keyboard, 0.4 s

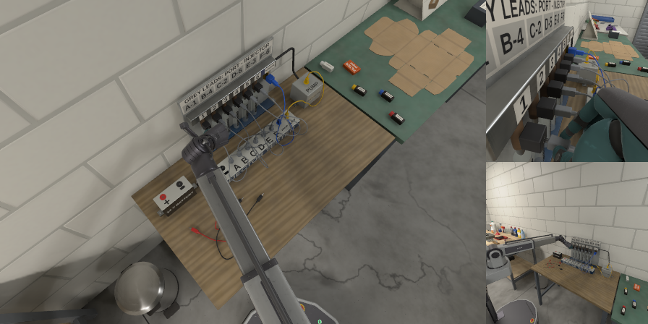R -134 948 570, -31 84 44, 83 1 56, 0, tips 17 39 120, 17 62 122, 7 32 70, -8 28 64, -17 31 57. Base. Camera 1949, -2 90 43, 100 2 0

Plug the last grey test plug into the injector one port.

> a5 f1 w3 q1 thumb 2 16 -10 index 5 -17 -10
